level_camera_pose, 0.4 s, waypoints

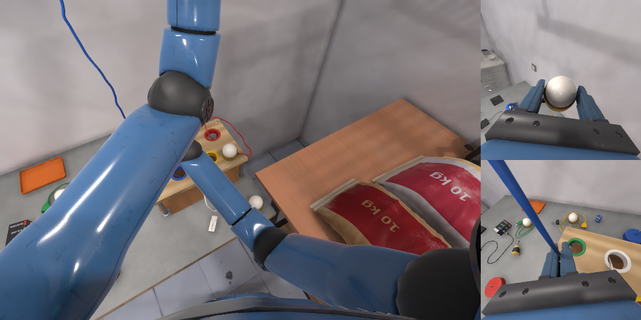R -296 624 458, -71 58 39, 48 0 88, 8. L -240 31 512, -89 26 37, 38 -1 93, 61. Base. Head -8 55. Camera 1733, 0 82 57, 100 0 0
R426656365429558539548500588008 L440508378411526537538499593061 B500500500 E500500

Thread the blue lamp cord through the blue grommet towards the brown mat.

R434671366432560542553500585000 L440524378414531540542500591051
